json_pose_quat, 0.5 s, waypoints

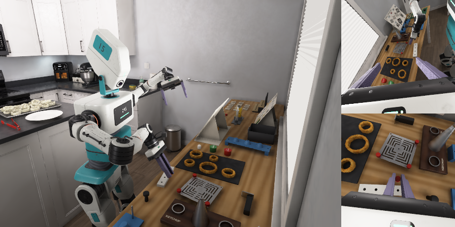R 436 -102 932, 53 -8 -84, -14 -99 1, 19. L 372 284 1228, 42 -69 -59, -90 -24 -37, 128. Base. Camera 684 -983 1566, -25 91 -32, 96 26 0
{"right": {"position": [0.436, -0.102, 0.932], "rotation": [0.025, 0.957, -0.065, 0.280], "gripper": 0.019}, "left": {"position": [0.372, 0.284, 1.228], "rotation": [0.124, 0.654, -0.605, 0.437], "gripper": 0.128}, "base": [0.000, 0.000, 0.000]}

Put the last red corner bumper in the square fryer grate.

{"right": {"position": [0.624, -0.080, 0.934], "rotation": [0.018, 0.958, -0.047, 0.284], "gripper": 0.000}, "left": {"position": [0.372, 0.283, 1.228]}}
